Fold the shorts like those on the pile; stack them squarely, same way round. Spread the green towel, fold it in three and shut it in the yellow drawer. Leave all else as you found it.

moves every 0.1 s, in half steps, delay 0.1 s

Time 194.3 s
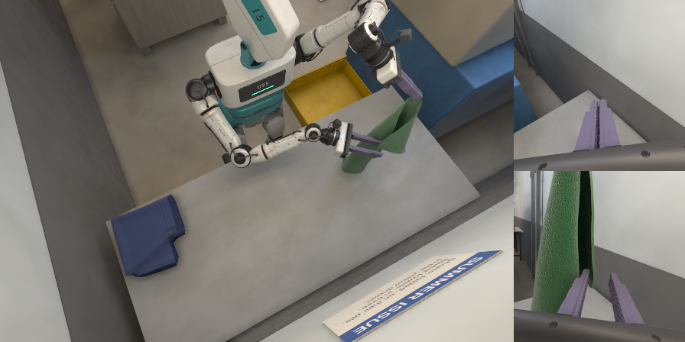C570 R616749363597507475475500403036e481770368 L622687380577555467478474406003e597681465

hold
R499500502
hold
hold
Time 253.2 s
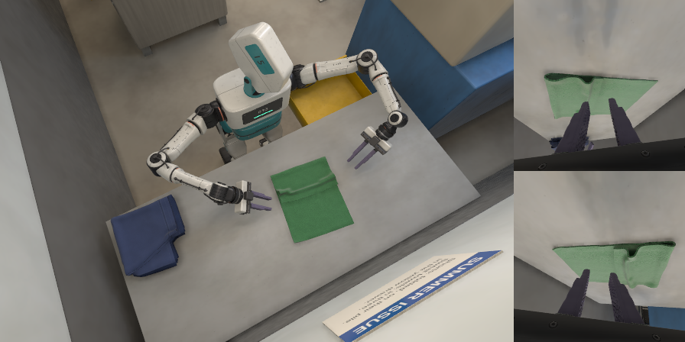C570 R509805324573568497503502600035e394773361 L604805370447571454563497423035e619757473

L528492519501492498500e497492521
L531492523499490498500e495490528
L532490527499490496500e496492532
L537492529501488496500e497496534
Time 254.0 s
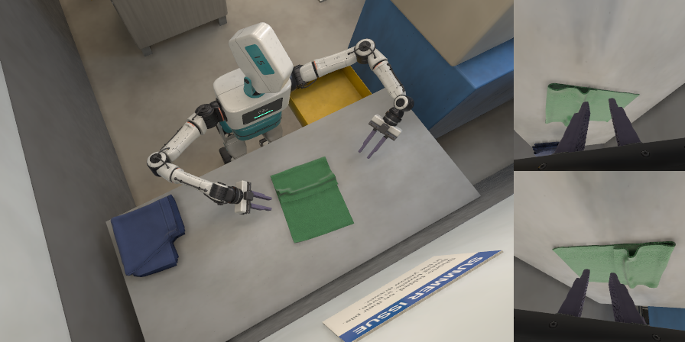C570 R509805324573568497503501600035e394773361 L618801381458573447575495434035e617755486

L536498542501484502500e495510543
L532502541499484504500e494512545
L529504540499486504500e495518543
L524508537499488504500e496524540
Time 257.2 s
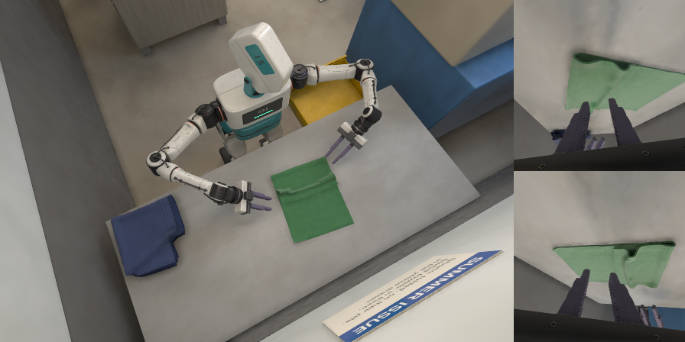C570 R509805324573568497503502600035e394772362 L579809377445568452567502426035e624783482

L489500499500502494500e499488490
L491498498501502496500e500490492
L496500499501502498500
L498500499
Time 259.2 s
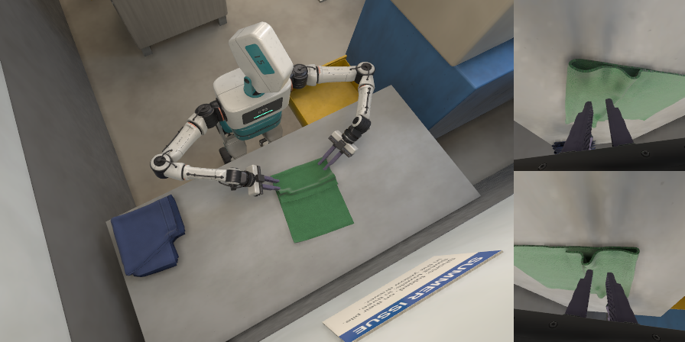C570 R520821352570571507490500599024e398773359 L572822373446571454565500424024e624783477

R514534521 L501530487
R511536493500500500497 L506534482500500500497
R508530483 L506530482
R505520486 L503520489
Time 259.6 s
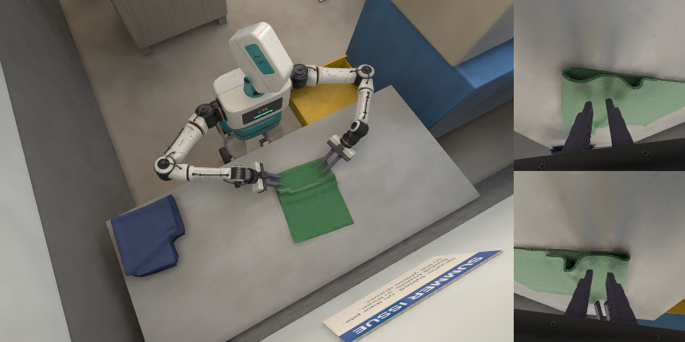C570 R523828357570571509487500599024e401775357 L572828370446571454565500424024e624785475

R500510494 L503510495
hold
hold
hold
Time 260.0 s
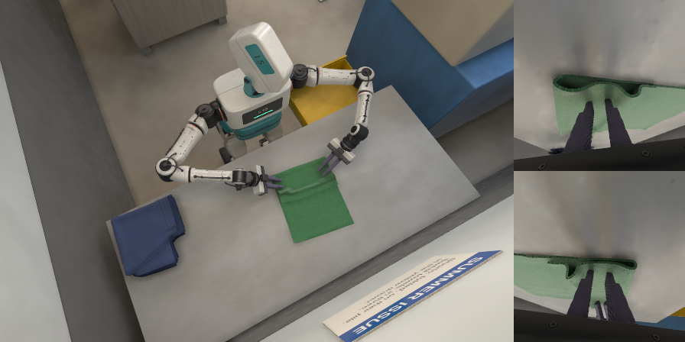C570 R524831355570571509487500599021e402776356 L573831369446571454565500424021e624786473

hold
L500500500
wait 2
R501500496 L501500496
R503500489 L502500491
R506500484 L505500486
R507500480 L507500481
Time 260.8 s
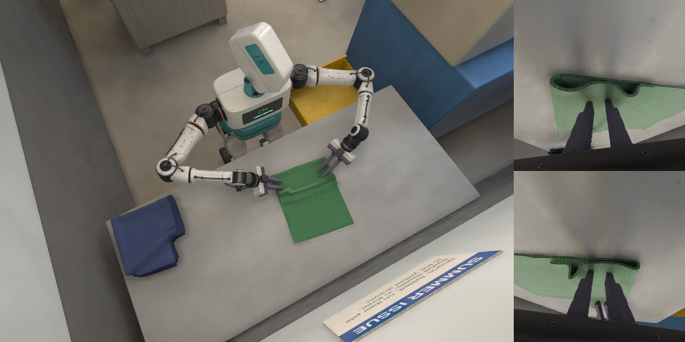C570 R524831354570571509487500599021e402776356 L573831367446571454565500424021e624786472

R507500473 L508500477e499494482
R511500470 L508500475
R510500468 L509500473
R510500468502500499500 L510502475
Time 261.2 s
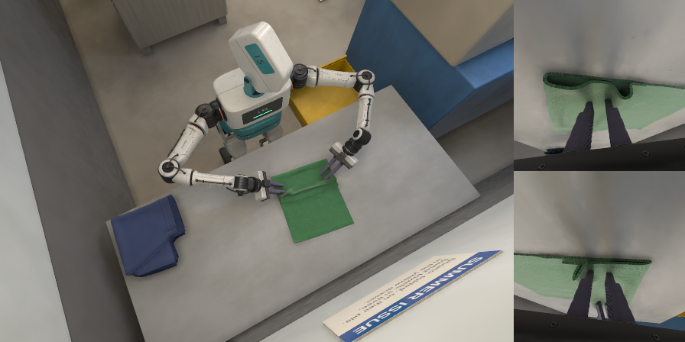C570 R526831349570571509487500599021e405777354 L575831363446571454565500424021e624785468

R510500468 L510500475500498500500
R511500470 L509500473
R511500470 L509500473
R510500468 L509500473
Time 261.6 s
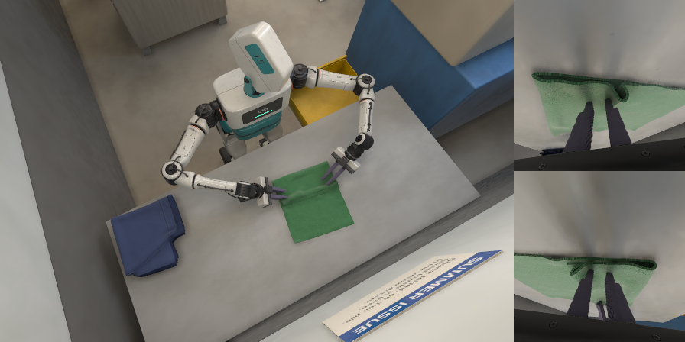C570 R529831341570571510486499599021e408778353 L577831357446571454565500424021e623786463

R508500469 L510500475
R508500469 L510500475
R510500468e517494495 L509500473
R510500468e517494495 L509500473e496494476
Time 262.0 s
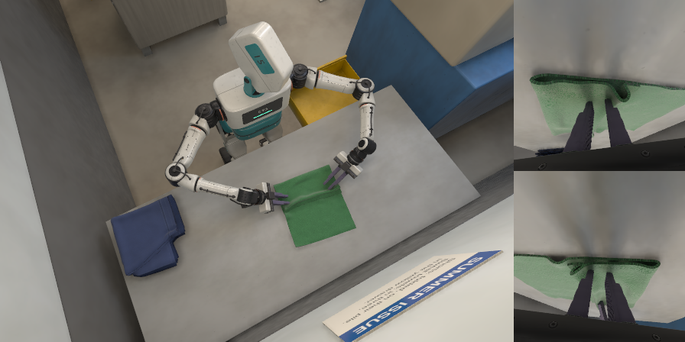C570 R531831334570571510486499599021e412779351 L579831351446571454565500424021e622786458

R509498473e515504494 L508500477e496492478
R506500478e515504494 L507498480
R506502482 L507502486
R505502486 L506502490
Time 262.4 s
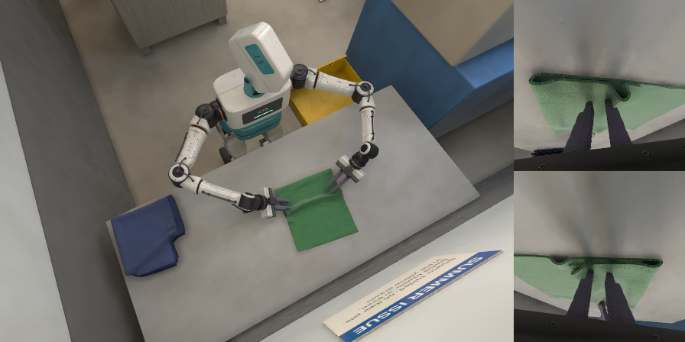C570 R532831329570571510486499599021e415779350 L581831346446571454565500424021e620786452

hold
L499500498
L499500498
hold
R499500498 L501500498500500500503
R500496492500502500500 L505496495500498500500
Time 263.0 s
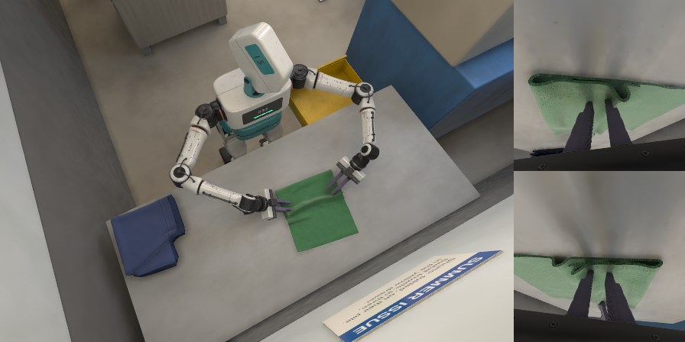C570 R533831328570571510487499599021e416780350 L581831345446571454565500424021e620786451

R500492484500504500504 L509492487500494500505
R501486475500506500500 L517486479500492500500
R502480468500510500508 L523482471500490500503
R502476460500512500500 L528478466499486498500
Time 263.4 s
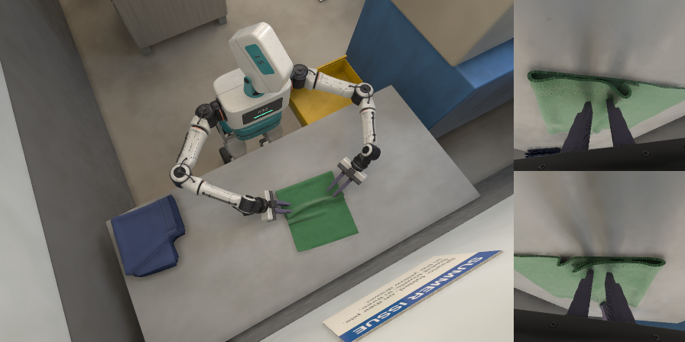C570 R533829324570571508489499599021e417779350 L583829342448571452568500427026e619786450

R502476454498512501506 L529474461499484498504
R502474452498514501500 L532474458500484500500
R502474452500514500503 L530474459500484500503
R502474452500514500500 L531472461499484498500
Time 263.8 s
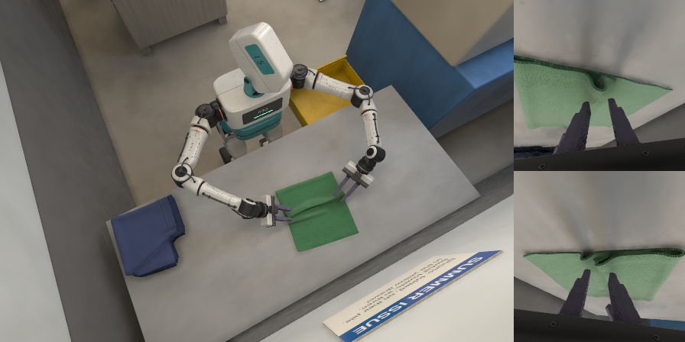C570 R533824315571571501499500600033e419777349 L590824334453571447575500434033e617783445

R502474452500514500503 L531474461499484498503e486480479
R501476456498512501500e514484498 L529478463500484500500e484480477
R500480463498510501500e511484501 L527480468500486500500
R500484471500508500500 L519484476498490501500
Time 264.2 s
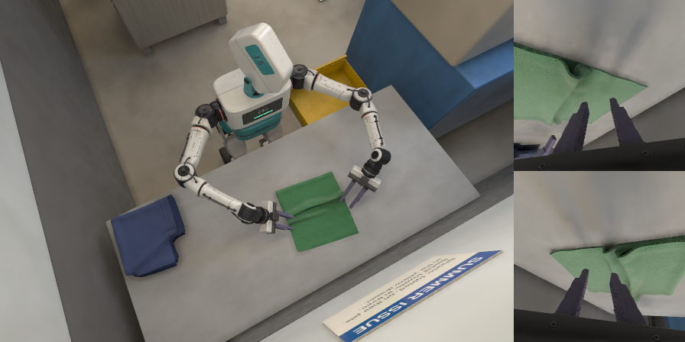C570 R534819305570571494508500600039e423774349 L596819326460571442583500444039e614779439

R499492482500506500500 L512492484498494499500
R502494491 L508496492499496498500
hold
R499500498
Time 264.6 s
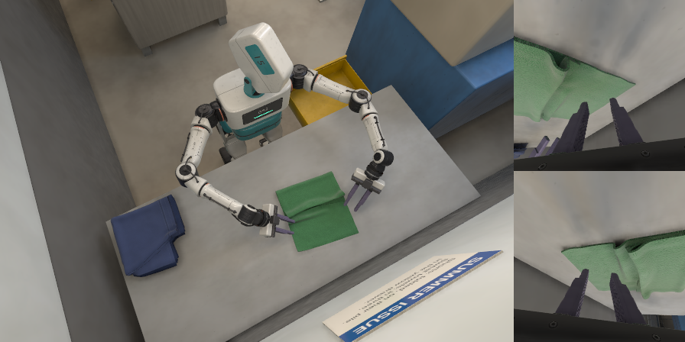C570 R534816300570571491513500599039e425773349 L599816322464571440585500448039e613778436

hold
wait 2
B503500500
B513500500
B523500500
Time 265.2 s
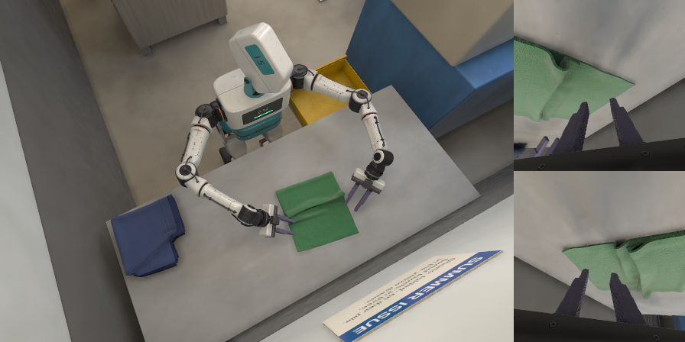C570 R534816300570571491513500599039e425773348 L600816322464571439586499448039e613778436

B524500500
B514500500
hold
hold
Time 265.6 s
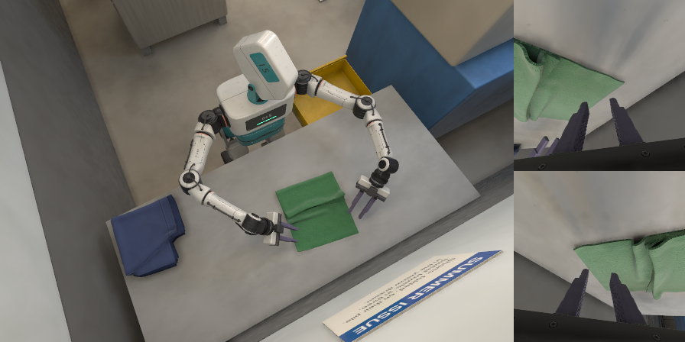C570 R538817292570571491513500599039e428773341 L603817314464571440586500448039e616778428

hold
hold
hold
R505502497 L498502492
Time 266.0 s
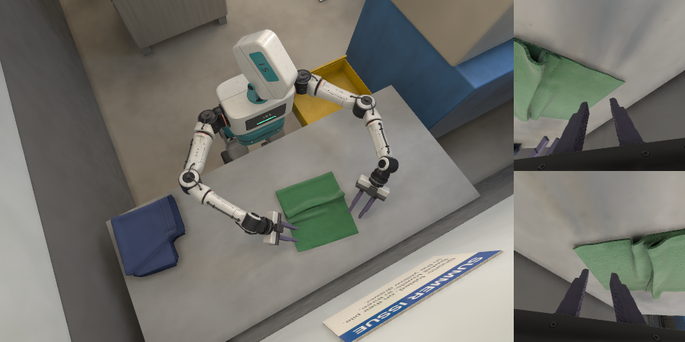C570 R537816293570571491513500599039e428773341 L603816314464571440586499448039e616778429

R512508491500502500500 L498506484500498500500
R519512487500504500500 L495512474500496500500
R524514483500506500497 L495516466500494500497
R532518479500506500500 L493518458500494500500
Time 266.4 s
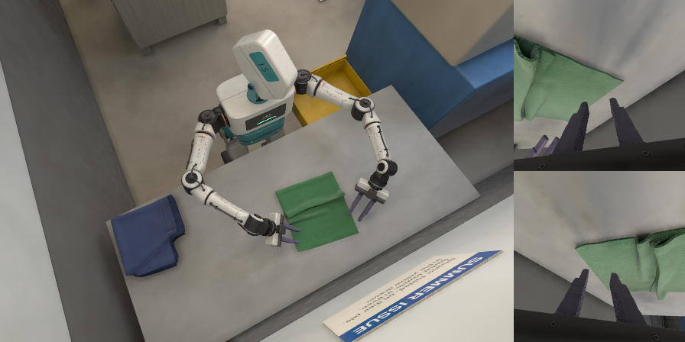C570 R540818290570571489515500599039e431774341 L602818310465571439587500450039e614779426

R533522475500506500500 L494520454500494500500
R531526475500506500500 L497526457500494500500
R523530477500506500500 L499530465
R512534482 L504534478
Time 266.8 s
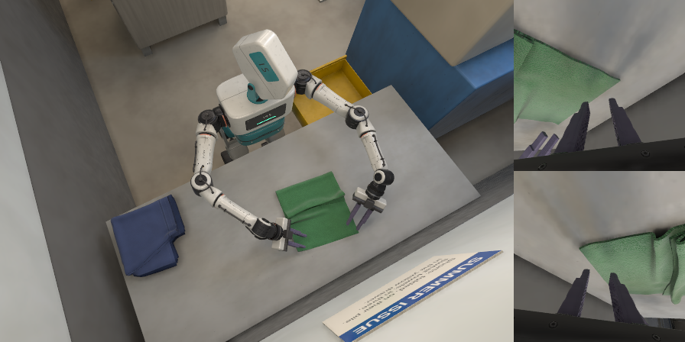C570 R547823285569571487519500598036e440776340 L601823301467571438588500453036e608781417

R501534489 L508534490498498501500
R498530492 L507530496
R498520494 L506520498
R499510498 L504510499
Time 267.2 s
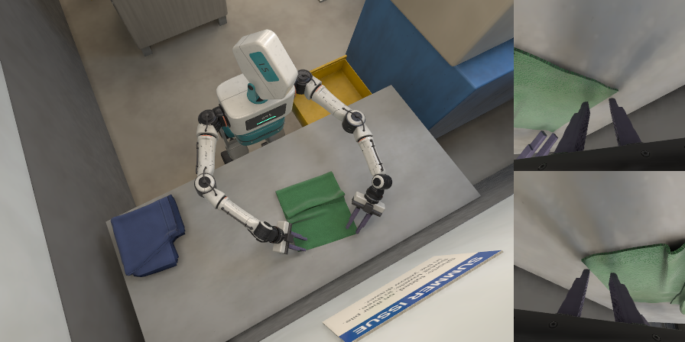C570 R548830283569571486520500598036e442780339 L603830299467571437589500454036e605785414

L502504499
R500500500
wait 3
R500502500
R500504500 L500502500
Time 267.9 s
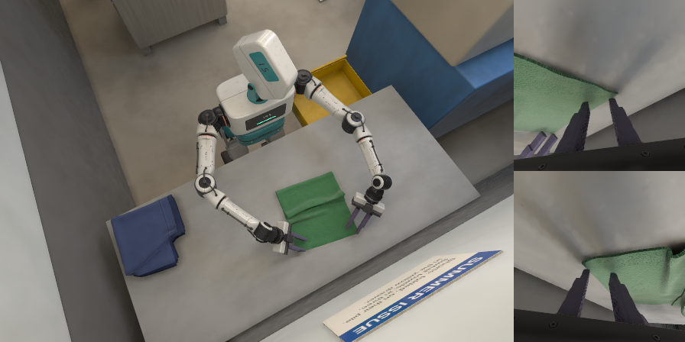C570 R548831283569571486520500598036e442781339 L603831299467571437589500454036e605786413

R500504500 L500504500
R500504500 L500504500
R500504500 L500504500
R500504500
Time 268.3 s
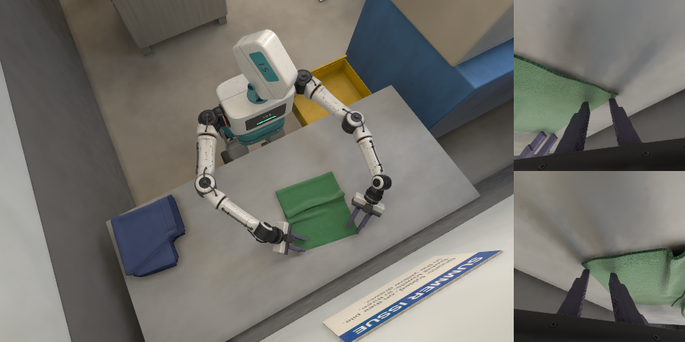C570 R548831283569571486520500598036e442781339 L603831299467571437589500454036e605786414

R500504500 L500504500
R500504500 L500504500
R500504500 L500504500
R500504500
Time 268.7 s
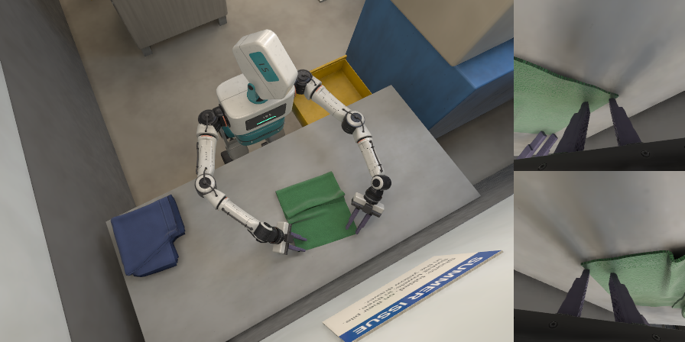C570 R548832283569571486520500598036e443782339 L603832299467571437589500454036e605786414

R500504500 L500504500
R500504500
R500504500 L500504500
R500506500 L500504500
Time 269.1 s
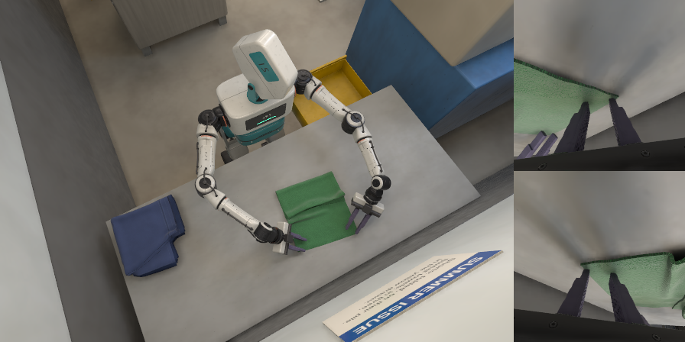C570 R548833283569571486520500598036e442782339 L603833299467570437589500454036e605787414

L500506500
R500506500500500500500
R500508500 L500506500
hold
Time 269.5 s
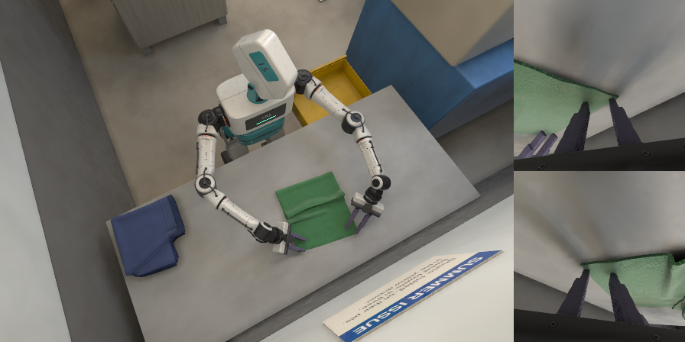C570 R548833283569571486520500598036e442782339 L603833299467570437589500454036e605787414

hold
L500508500
R500508500
L500508500
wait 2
R501508502501500502494 L498508501502500499494
R501508504 L496508501
R502508506501500502490 L495508503502500499490
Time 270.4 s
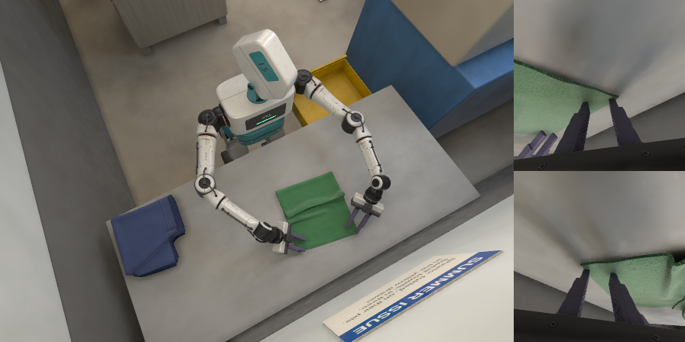C570 R548833283569570485520501598036e442782339 L603833299468570437589500454033e605787414

R502508506 L497508503
R502508506502500501494 L495508503502500499494
R502508506 L495508503
R500508506501498502495 L495508503502500499495
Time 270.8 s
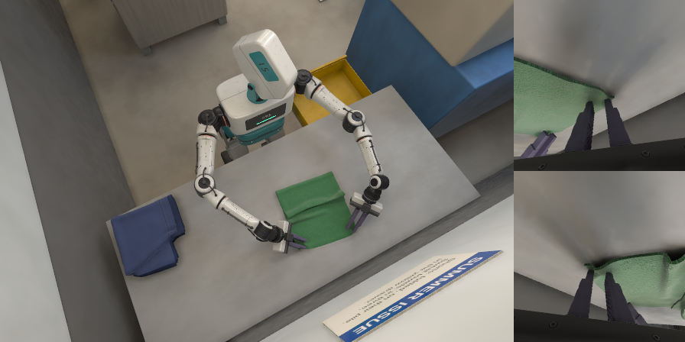C570 R548833284569570486520500598020e442782339 L602833299468570436589499455020e606787415

R500508508 L495508503
R500508506500500500492 L495508503502500499492
R500510508502500501492 L493510504502502499492
R500510506 L495510503
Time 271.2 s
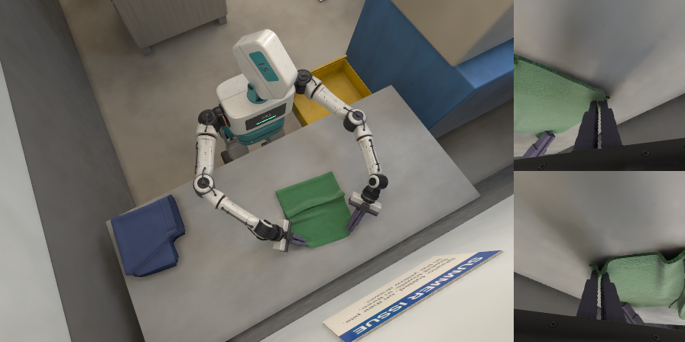C570 R548833285570570486520500598006e441782339 L600833300468570436589499455006e607787416

R502510506501500502500 L495510503
R499510504 L495508503502500501495
R499510504
hold
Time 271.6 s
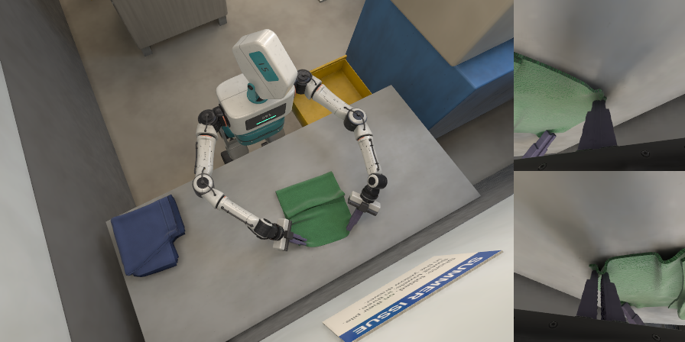C570 R548833286570570485520501598006e440782339 L600833300468570436589500454000e608787417

hold
R501504502 L501504502
R501492502e504484499 L501492502e499484498
R501476502e502468499 L500476500e499468498
R501464502e502462499 L498464501e499462498
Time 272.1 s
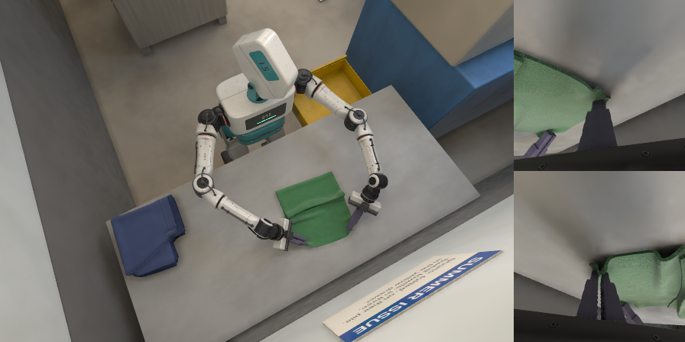C570 R548832286569571486520500598006e440780339 L600831300467571437589500454000e608786417

R500472500e500470500 L498472501e500470500
R500502500e500500500 L500502500e500500500
Re500514500 Le500514500
hold
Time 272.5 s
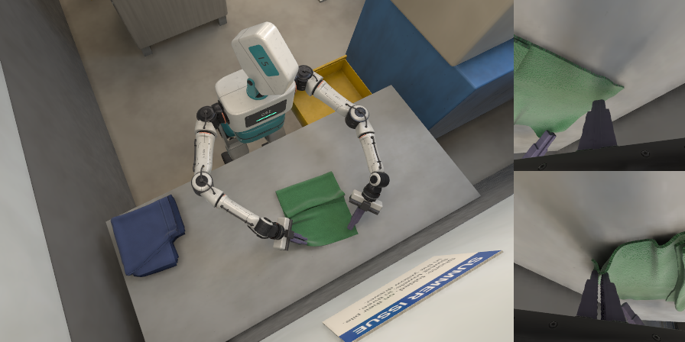C570 R548829287569571486520500598006e440775339 L599829301467571437589500454000e608781417

hold
hold
hold
hold
